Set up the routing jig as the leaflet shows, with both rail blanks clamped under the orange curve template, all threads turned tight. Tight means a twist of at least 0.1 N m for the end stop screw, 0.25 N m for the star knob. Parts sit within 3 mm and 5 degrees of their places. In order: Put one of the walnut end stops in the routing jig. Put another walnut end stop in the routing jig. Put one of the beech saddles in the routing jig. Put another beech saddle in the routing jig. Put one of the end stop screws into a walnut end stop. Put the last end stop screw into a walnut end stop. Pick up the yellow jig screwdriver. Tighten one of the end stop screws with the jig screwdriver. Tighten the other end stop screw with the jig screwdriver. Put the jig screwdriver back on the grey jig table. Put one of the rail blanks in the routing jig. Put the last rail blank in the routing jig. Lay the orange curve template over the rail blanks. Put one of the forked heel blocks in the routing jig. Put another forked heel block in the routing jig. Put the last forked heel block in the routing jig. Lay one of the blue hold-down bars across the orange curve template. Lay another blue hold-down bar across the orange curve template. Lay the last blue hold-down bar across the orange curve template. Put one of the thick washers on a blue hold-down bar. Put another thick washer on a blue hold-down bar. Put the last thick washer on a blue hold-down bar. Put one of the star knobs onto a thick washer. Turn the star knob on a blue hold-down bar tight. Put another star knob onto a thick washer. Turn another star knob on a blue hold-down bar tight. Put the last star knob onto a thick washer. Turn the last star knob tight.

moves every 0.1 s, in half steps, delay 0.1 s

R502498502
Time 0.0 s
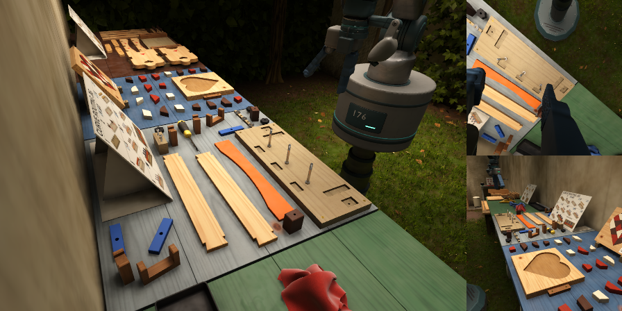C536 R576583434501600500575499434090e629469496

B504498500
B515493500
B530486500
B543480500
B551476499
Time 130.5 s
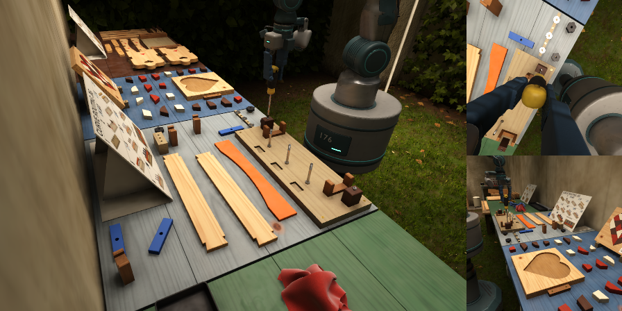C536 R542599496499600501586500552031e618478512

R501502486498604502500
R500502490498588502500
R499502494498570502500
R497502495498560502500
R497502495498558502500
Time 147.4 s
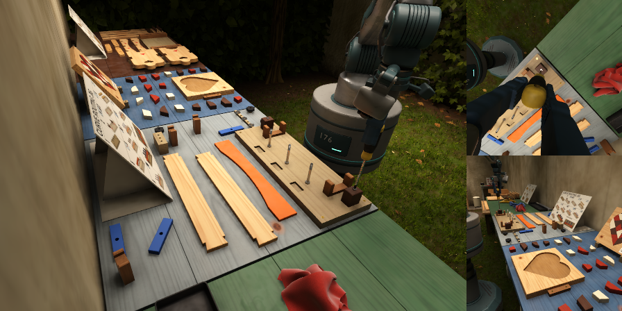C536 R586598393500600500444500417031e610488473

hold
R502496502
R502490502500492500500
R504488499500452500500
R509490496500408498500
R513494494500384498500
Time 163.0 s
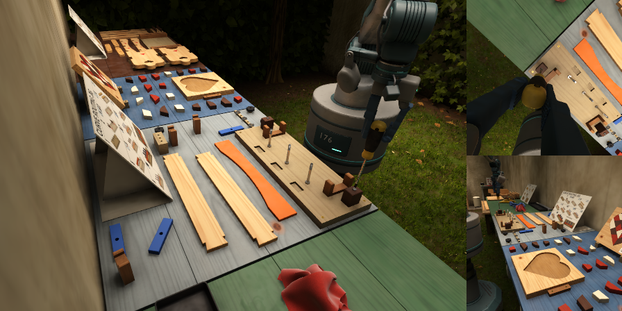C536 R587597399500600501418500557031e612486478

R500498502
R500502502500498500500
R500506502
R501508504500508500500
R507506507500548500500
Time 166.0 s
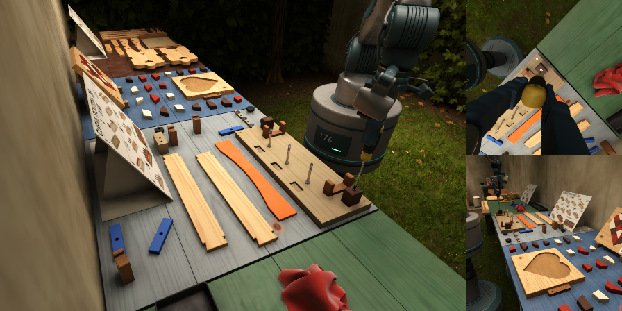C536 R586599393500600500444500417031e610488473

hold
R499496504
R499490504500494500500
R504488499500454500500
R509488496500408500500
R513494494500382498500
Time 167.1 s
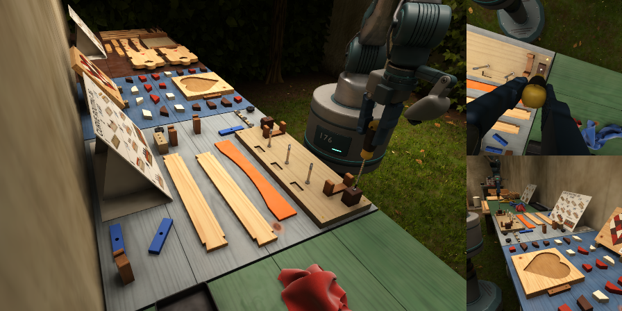C536 R590597392500600500554500416031e612488473

R512496512502378498500
R510496514502378498500
R509498516502378500500
R505496519500378500500
R503496519500378500500
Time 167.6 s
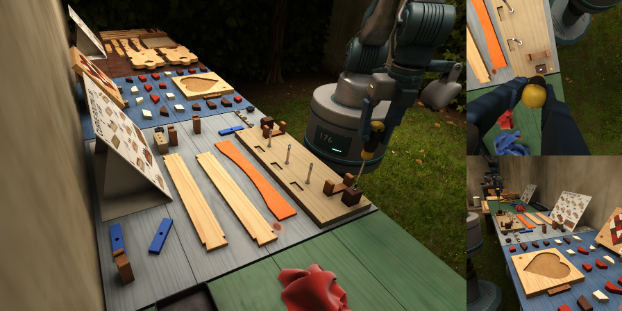C536 R593597394500600501600500507031e613487475

R496496520500378498500
R495498517502378500500
R491496517502378500500
R489496514502378500500
R486496512500378500500
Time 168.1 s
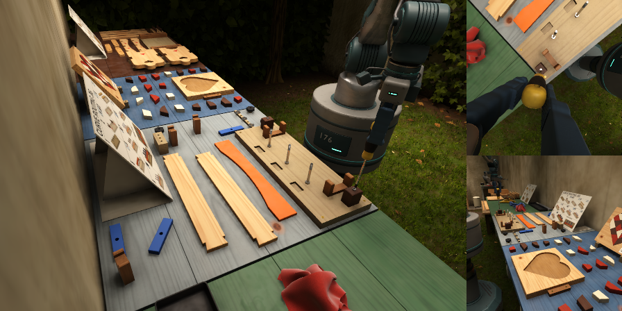C536 R592597398500600501542499591031e613485478

R484498507500378500500
R483498505500376500500
R484498501502376500500
R486496499500386500500
R492496500500426500500
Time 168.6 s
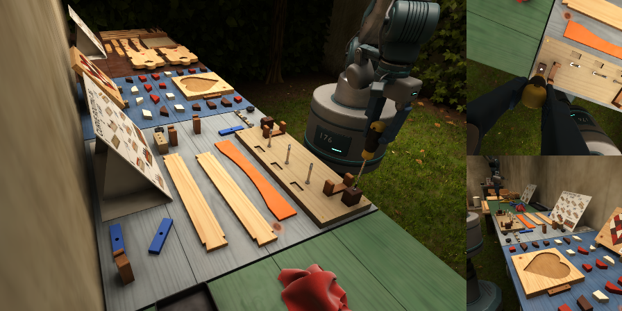C536 R588597399500600501441499580031e612485478

hold
R500496502500494502500
hold
hold
R499500504498500498500
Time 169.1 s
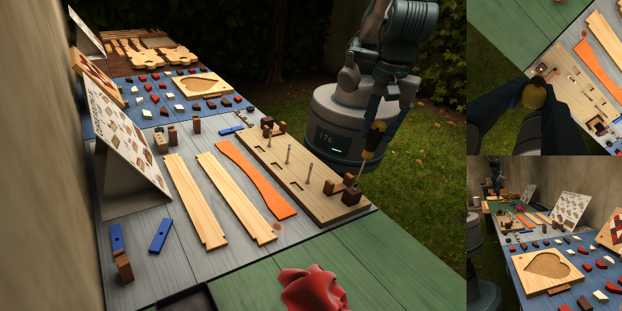C536 R587597399499600501417499556031e612486478

R497504504
R497508504
R499508504498506500500
R507506507498540500500
R511502508500578500500
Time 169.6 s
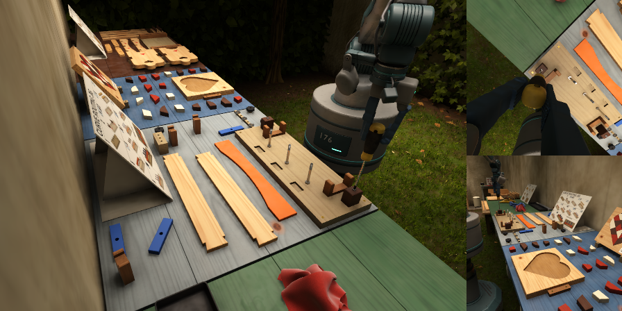C536 R587599399500600500418500557031e611486477

R515502507500600500500
R516502503500604498500
R516502501500606498500
R515502497500606498500
R513502496498606498500
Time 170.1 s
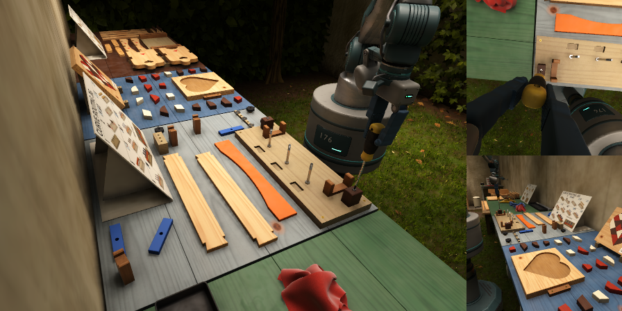C536 R590599399499600499483500599031e613485478

R511502494498602498500
R509502494498588498500
R505502495498572498500
R505502497498560498500
R503502496498558498500
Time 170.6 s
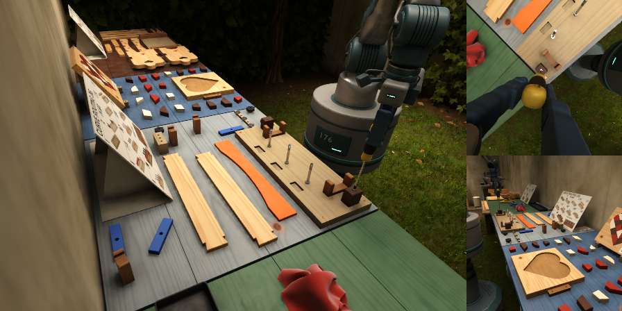C536 R592599397499600500559500581031e613486477

R503502494498558498500
R503502494498558498500
R501502494498558500500
R501502494498558500500
R499502494498558500500
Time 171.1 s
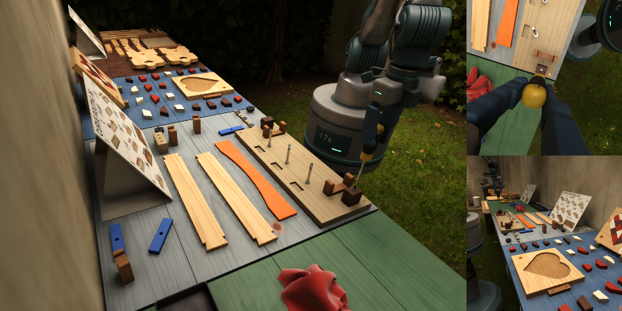C536 R593599396500600500591500542031e613486475

R499502494498560500500
R499502496498560500500
R497502495496560499500
R497502495496560499500
R495502495498562500500
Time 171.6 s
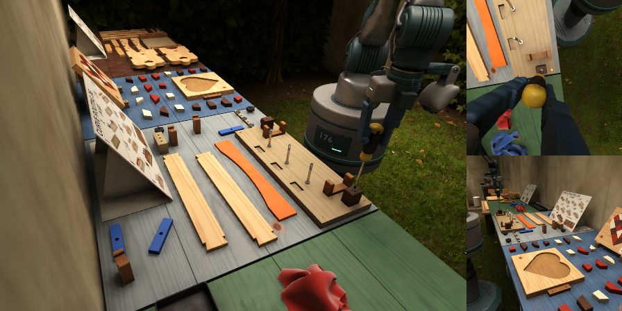C536 R592599394500600501600500494031e613487474

R495502495498562500500
R494502497498562500500
R494502499498562500500
R494502499498562500500
R492502499498564500500
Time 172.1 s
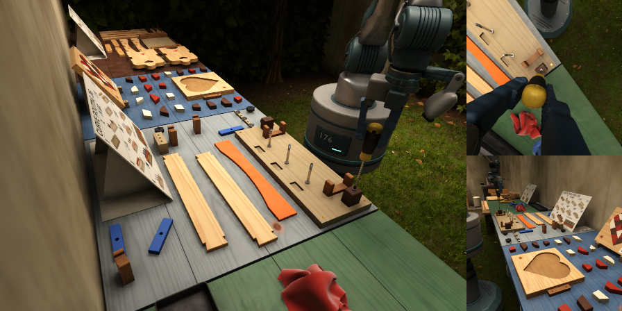C536 R591599392500600500585500448031e612488472

R492502500498564500500
R492502500498566500500
R493502503498566500500
R493502503498566500500
R493502505498566500500
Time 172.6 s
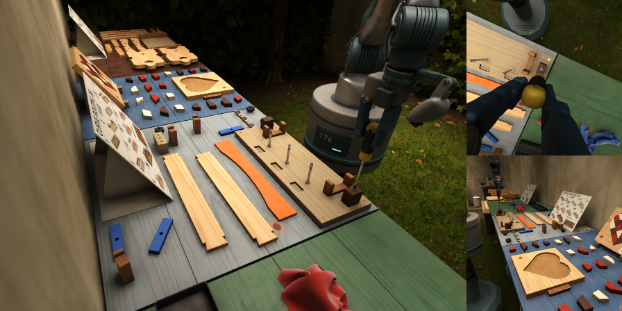C536 R589599392500600500550500414031e611488472

R491502504498566500500
R491502504500568500500
R493502507500568500500
R492502509500568502500
R492502511500566502500
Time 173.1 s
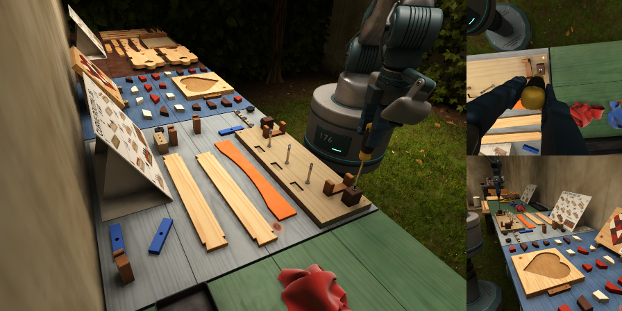C536 R587599392501600499502499400033e610488472

R492502511502566500500
R492502511502564500500
R494502511502564500500
R496502511502564500500
R496502511502566500500
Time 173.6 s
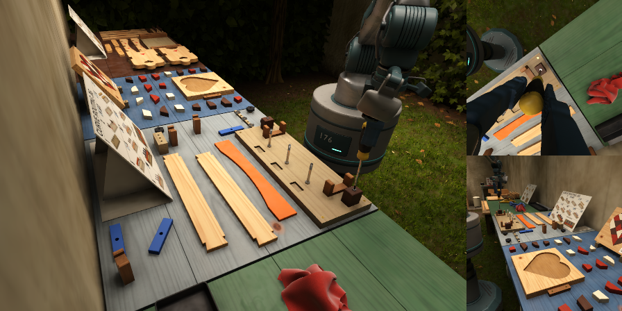C536 R586599393500600499454499411032e610488473

R498502512502566500500
R500502512500562500500
R500502510500542500500
R500502508502518500490
R501502506502504500490
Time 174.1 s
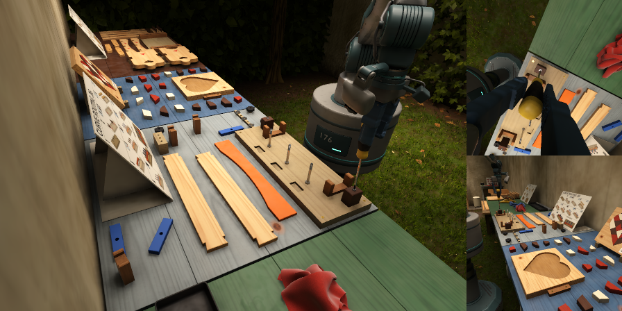C536 R585599395500600498418499443030e610487474

R501502504502502498490
R501502504502502498490
hold
hold
hold
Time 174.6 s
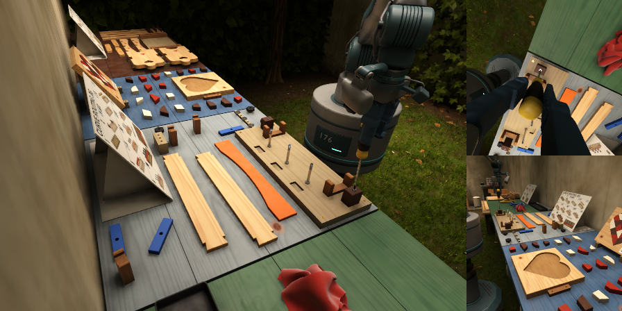C536 R585599395500600499417500444030e610487474

R501484506500498500500
R497464507500492500500
R475446516498480498500
R448450527494468497500
R413472541491452496500
R391494551487438495500
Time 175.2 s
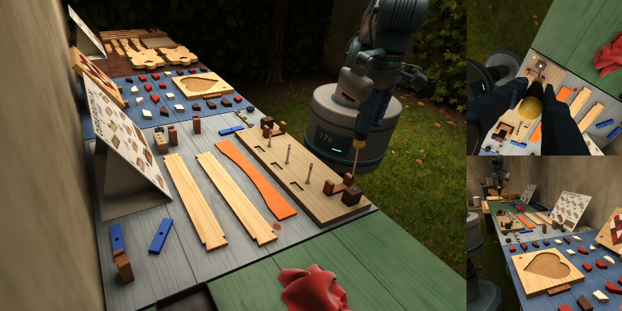C536 R580591397501600497425499434030e610485479

R379510557484432497500
R379516557484430499500
R381516557483430503500
R382518555481430505500
R383518557478430506500
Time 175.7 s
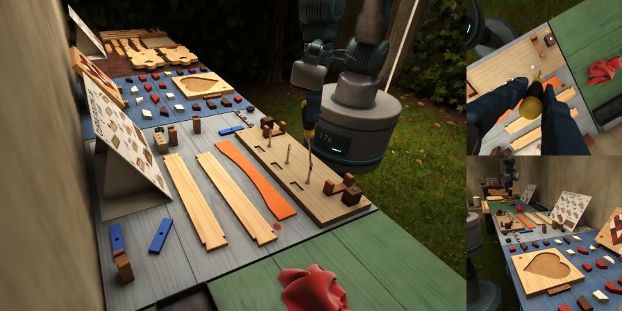C536 R551593410509599486473489404030e599485485

R385518562478430506500
R386518566478430508500
R389520569477430512500
R395520574475428514500
R398520576473428515500
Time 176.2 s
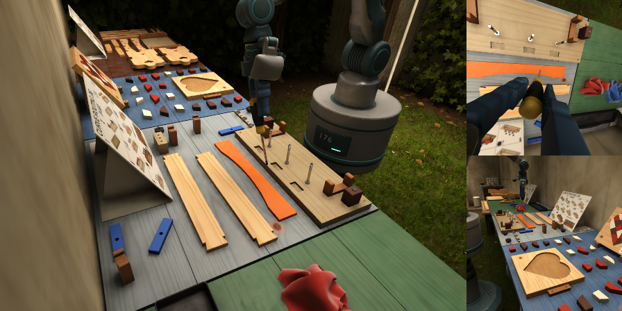C536 R522598425516595474532470410030e582490488

R399520581473428515500
R405520584472430517500
R413518583472436519500
R427516576474442520500
R448512559481456517500
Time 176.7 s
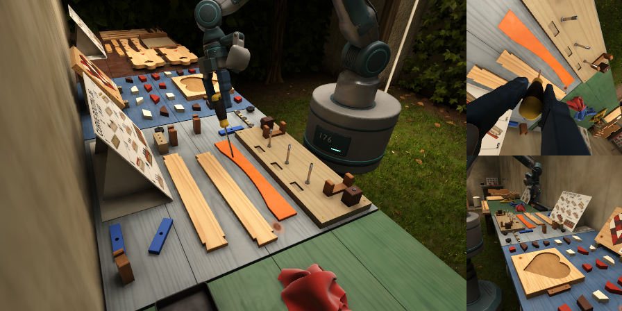C536 R497604446522590461580460455030e563500495

R464508542486468512500
R473504536488474510500
R470506539486472512500
R457510555481464515500
R439516574474452520500
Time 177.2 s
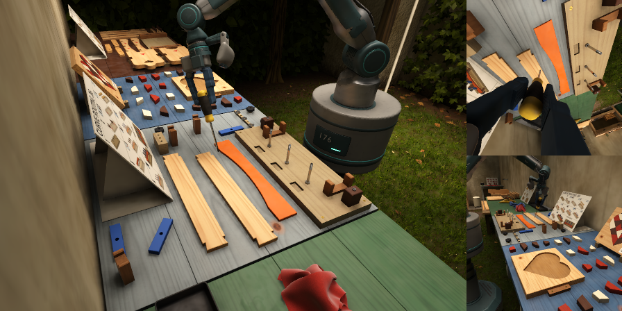C536 R486606458525586456593466488030e553507501

R426522588467444524500
R424530591464442528500
R437542578471450525500
R455552557478464520500
R478556528488480512500
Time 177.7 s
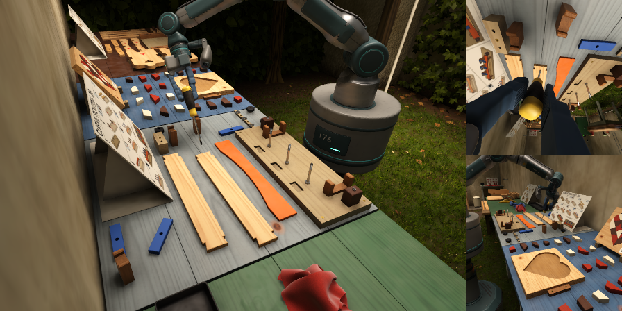C536 R468613478531579447592489537030e537526513

R493550513
R498544512504500503500
R491540525506500503500
R485544534507500505500
R485552536511500504500
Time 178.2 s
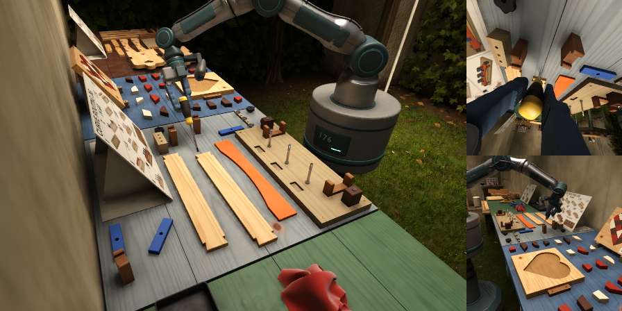C536 R464626484531578445589496545030e531536517

R486552532513500507500
R488552530511500506500
R491554529509500506500
R489556524509500506500
R490558519511500506500
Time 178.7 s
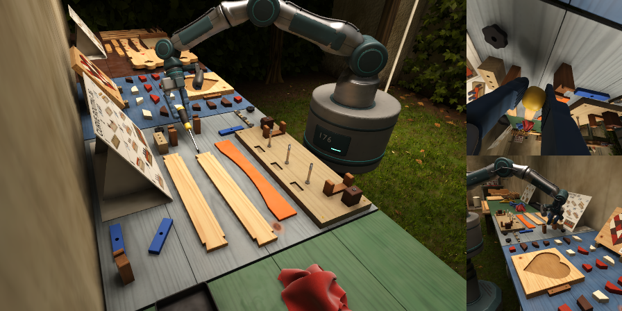C536 R460639493529582451589496545029e527545519

R493554513513500507500
R498548510511500506500
R500540508511500506500
R502524502
hold
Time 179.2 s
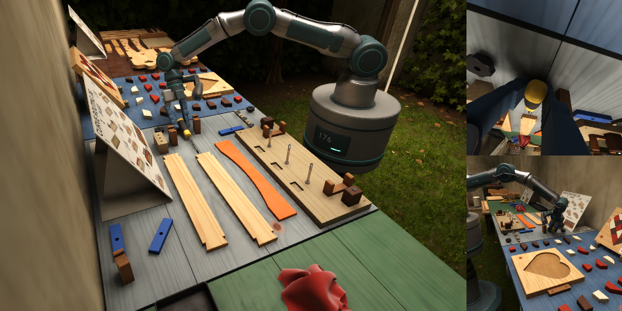C536 R458652496526586456589496545029e525551519

hold
R502498500500500500500
hold
hold
hold
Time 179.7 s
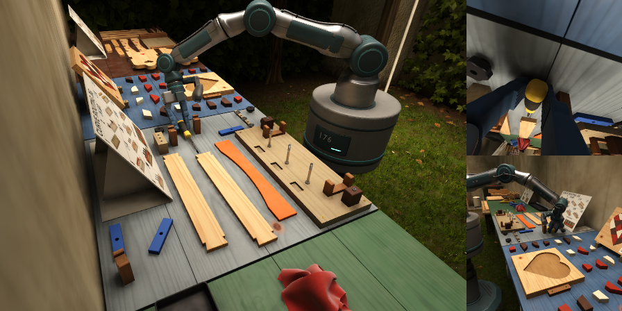C536 R458653496526587458589495545028e525552519

R502498500500500500516
hold
hold
hold
hold
R502498500500500502500
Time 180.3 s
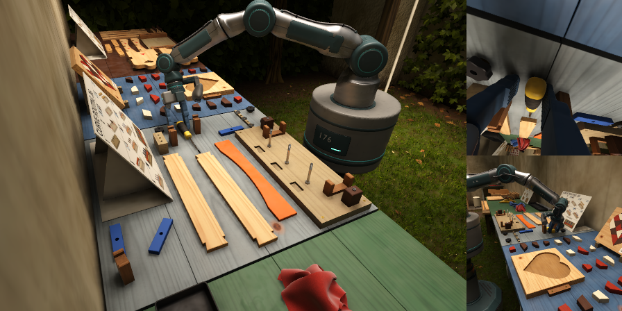C536 R458653496526587458589495545045e525552519

hold
hold
hold
R504480501
R506456501502500502500
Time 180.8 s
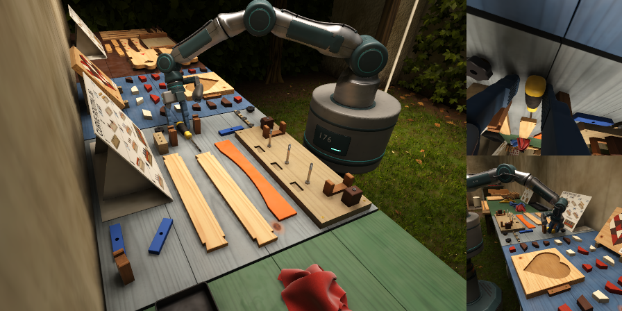C536 R458653496526587458589496545045e525552519

R506420501
R507398495
R509392473504500501500
R516404446508500501504
R525440411513498505500
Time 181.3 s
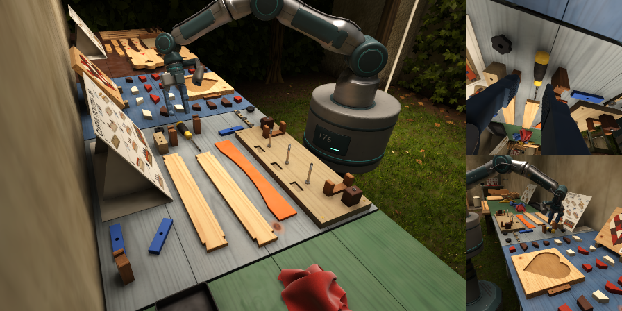C536 R459633493524588460589496545045e530539518

R531478392515498505507
R533508380517498507500
R532518382517500507503
R534520382517498507500
R534520384517498507503
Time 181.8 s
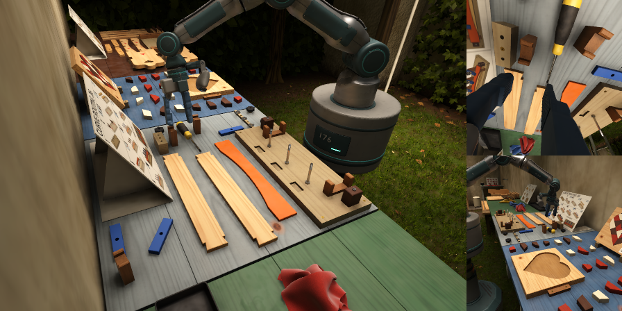C536 R466631466520594473589494545055e537527500

R532520382517498507500
R532520382517500507500
R534520382517500507500
R532520382517498507505
R532520382517498507500
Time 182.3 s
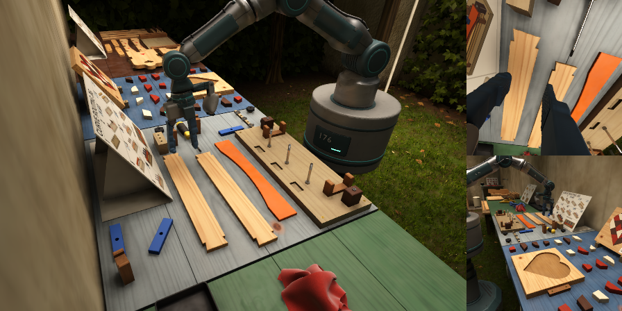C536 R474637436515598489589491545062e541529480

R532522384517498507500
R530522396515500507500
R527522409513500507503
R520520437
R513518462504500503500
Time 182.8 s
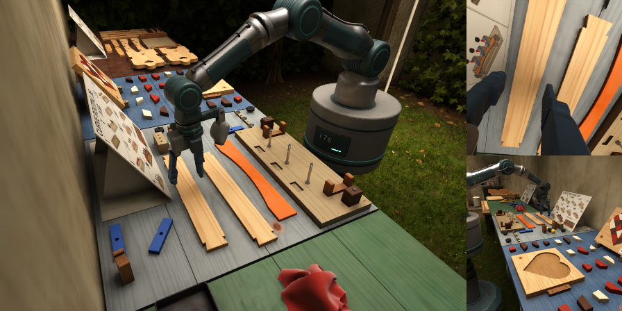C536 R480643410510599503589490544066e545541460

R507510485502500502500
hold
hold
R502496502
hold
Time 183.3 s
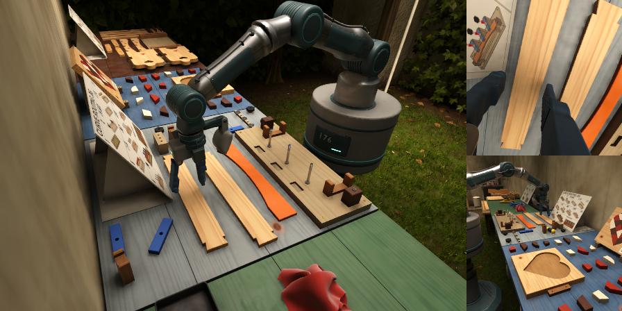C536 R481645406509599504589490544066e546545456

hold
hold
R504496499
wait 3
R502498502
R502502502
R502506502
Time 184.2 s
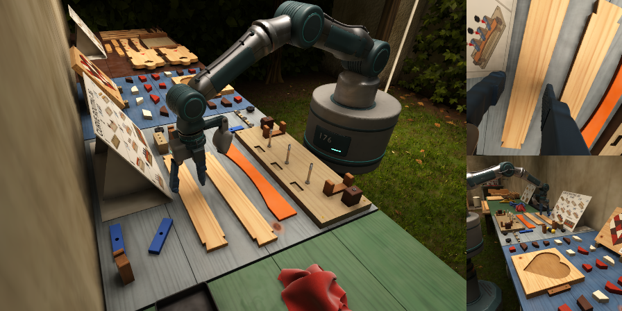C536 R481645406509599504589490544066e546544456

R504510503
R503510505
R503510505
R503508505
R504508503
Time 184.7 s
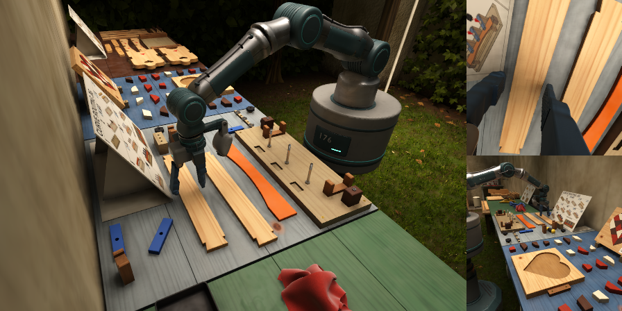C536 R481648407509600504589490544066e546546456

R502508502
R502510500
R502510500
R504510501
R504510501
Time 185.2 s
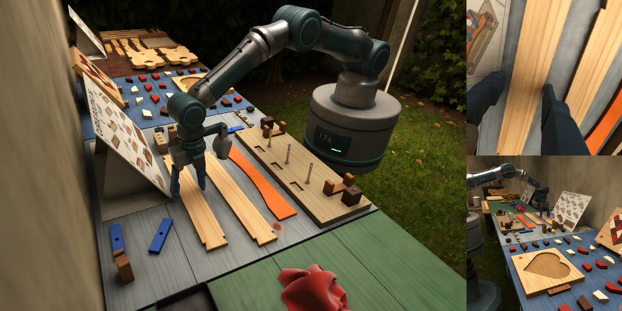C536 R481651407509599504589490544066e545547456

R504510501
R502510500
R502508500
R502508500
R502504500
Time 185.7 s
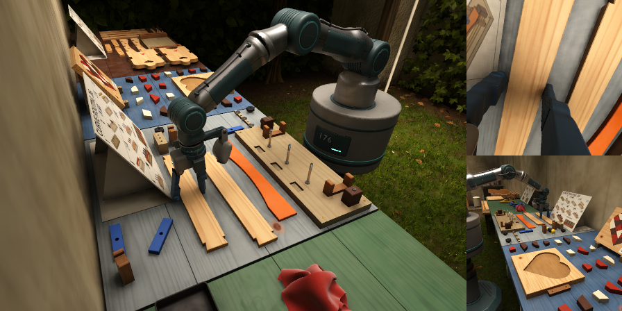C536 R481654407509599504589490544066e545549456

hold
hold
hold
R502498500500500500460
R502498500500500500460
R502498500500500500460
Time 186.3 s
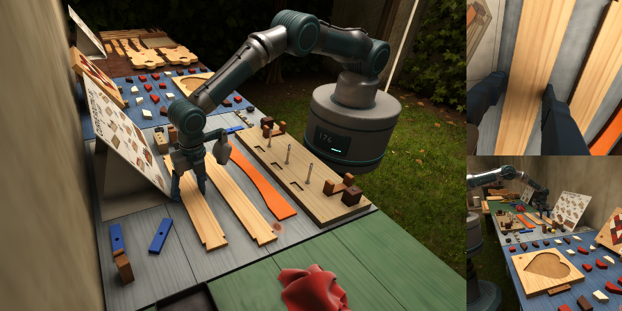C536 R481655407509599504589490544061e545550456

R504496503500500500490
R504496503500500498490
R504496501500500498490
hold
hold
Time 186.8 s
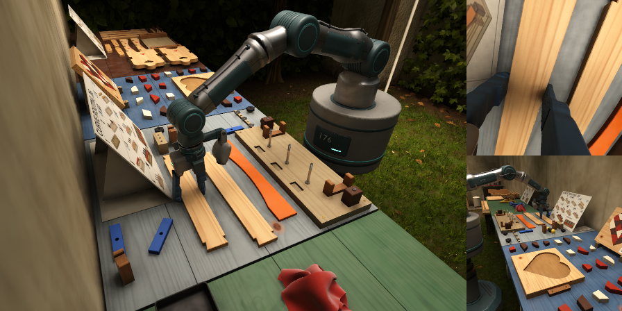C536 R481655407510599504589489544059e544550456

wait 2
R506484503
R513466507
R532446516
R556436527
R582436538
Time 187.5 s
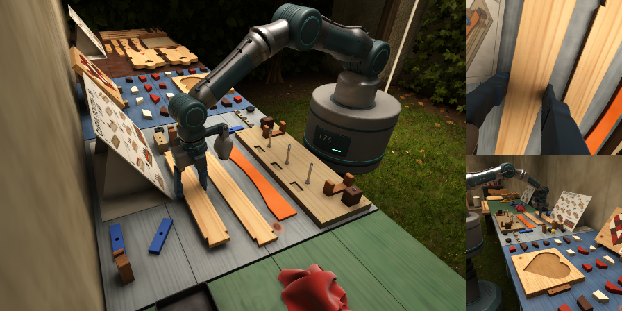C536 R483650408510599504589489544059e546544457

R601444547
R610452553
R612458554
R610460553
R610460553
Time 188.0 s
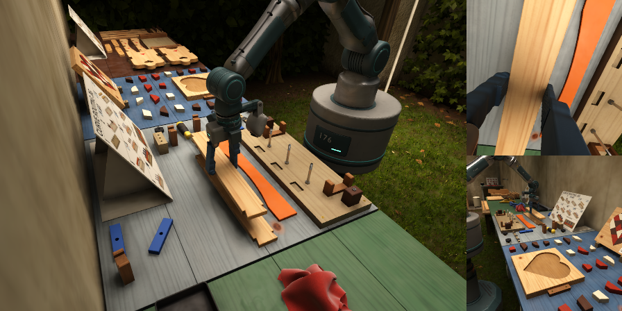C536 R507638419509600504589490544059e561516465

R612458554502498500500
R612458554
R612460554
R610460553
R610460553
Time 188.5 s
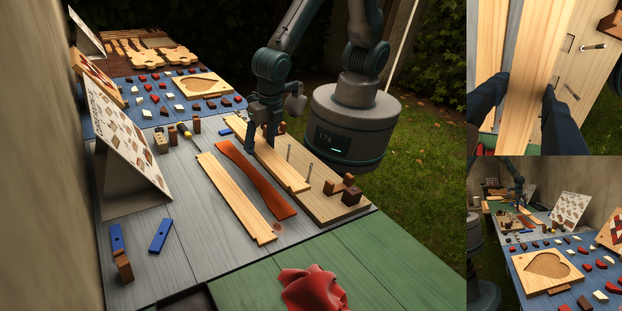C536 R532629431508600504589491545059e580496475

R610462553
R612474554
R608494551
R588528541
R562556530
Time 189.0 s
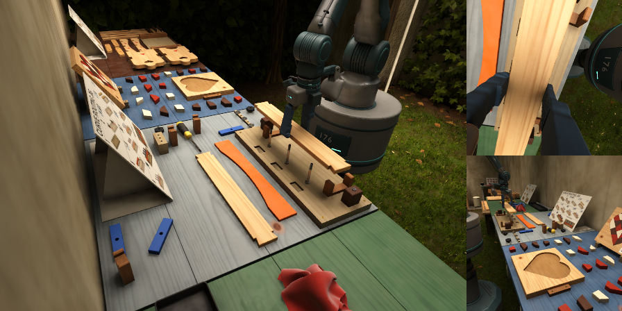C536 R560622445508600504589491545059e599485488

R532562516
R513546507
R504522503
hold
hold
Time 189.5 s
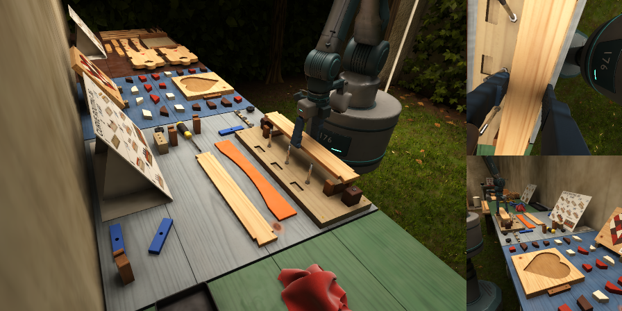C536 R571634450509599505589489545059e596487482

hold
R502498500500498500500
hold
hold
R500498500
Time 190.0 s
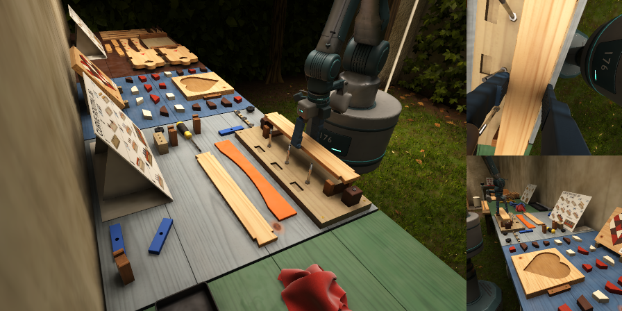C536 R571634450509599505588489545059e596487482

R500504500
R500508500
R500510500498500502500
R500508500
R500508500
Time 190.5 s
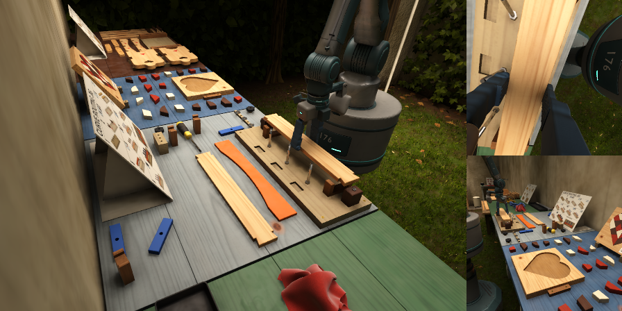C536 R571636449509599505588490545059e595488481

R500508500
R500510500
R500510500
R502510500
R502510500
